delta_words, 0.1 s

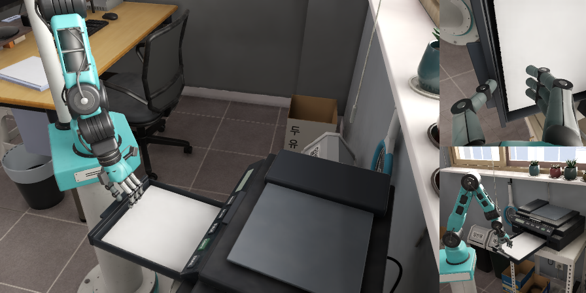R -255 725 758, 22 97 -12, 88 -25 -41, 41, tips 0 -31 121, 19 25 123, 0 25 123, -19 25 123. Camera 795, 0 59 81, 100 0 0

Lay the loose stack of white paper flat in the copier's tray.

R left 30 down 2 away 14 tipaway 4 tipleft 8 open 1t500498501i500500500r500500500
